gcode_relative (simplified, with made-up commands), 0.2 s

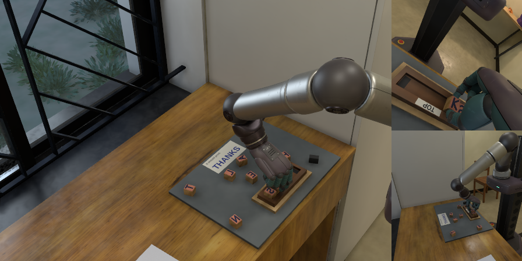R 415 160 54, 1 0 -100, -100 8 -1, 12, tips 15 27 124, 16 63 125, 7 45 63, -10 43 56, -22 42 51. Camera -25 982 1040, 49 -58 -65, -79 -61 -6

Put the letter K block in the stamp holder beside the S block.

G91 G1 X1.3 Y1.8 Z-3.4 A0.2 B0.8 C0.0 S0.0
